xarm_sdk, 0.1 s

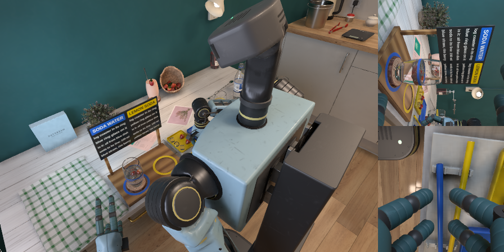R 354 -179 57, 0 -1 -100, 100 1 0, 15, tips 19 -15 131, 19 16 131, -19 15 131, -19 -15 131. L 312 309 166, 86 -51 -7, 3 -8 100, 112, tips 19 66 131, 19 -66 131, -19 -66 131, -19 66 131. Base. Camera -126 384 823, 53 -54 -65, -73 -68 -4
right.set_servo_cartesian([353.8, -178.7, 56.7, 179.8, 0.4, 90.5])
right.set_gripper_position(111)
right.move_thumb(18.5, -15.2, 130.9)
right.move_index(18.6, 15.6, 131.1)
right.move_middle(-18.6, 14.8, 130.7)
right.move_ring(-18.6, -15.3, 130.9)
left.set_servo_cartesian([311.8, 308.6, 166.2, 93.9, -2.9, 59.2])
left.set_gripper_position(850)
left.move_thumb(18.6, 66.1, 131.1)
left.move_index(18.6, -66.1, 131.0)
left.move_middle(-18.6, -66.1, 131.0)
left.move_ring(-18.6, 66.1, 131.0)
base.move(0.0, 0.0, 0.0)

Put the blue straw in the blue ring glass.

right.set_servo_cartesian([352.2, -177.0, 36.3, 179.9, -0.1, 90.5])
right.set_gripper_position(110)
right.move_thumb(18.5, -15.4, 131.0)
right.move_index(18.6, 15.5, 131.1)
right.move_middle(-18.6, 15.2, 130.8)
right.move_ring(-18.6, -15.6, 131.0)
left.set_servo_cartesian([312.0, 308.6, 166.1, 93.9, -3.0, 59.2])
base.move(-0.2, -0.2, 0.0)
